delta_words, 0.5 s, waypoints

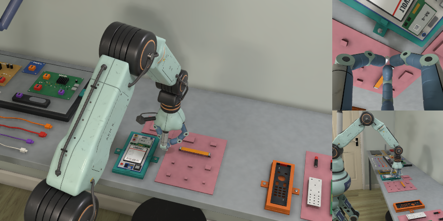R 51 1091 1165, 0 100 0, 29 0 96, 9, tips 0 -13 133, 11 6 132, -11 6 133. Base. Camera 1989, 3 63 77, 100 -4 0

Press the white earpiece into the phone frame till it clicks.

R left 64 down 6 away 56 ccw 1 close 9t500509493i487493489m513493489
